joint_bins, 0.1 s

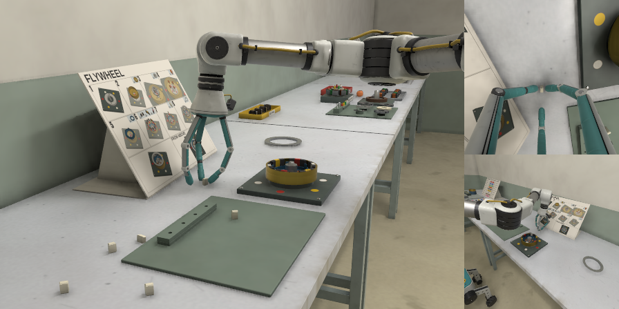R joints 84 48 -73 80 86 -90 -107, 699 -339 13, 3 14 -99, -73 68 7, 39, tips 0 -16 199, 13 8 200, -40 23 199. Torso joints 258. Base. Camera 207 598 356, 39 -88 -26, -91 -41 0

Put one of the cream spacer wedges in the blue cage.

128 128 128 128 128 128 128 55 128 129 128 127 128 128 128 128 128 128 128 128 128
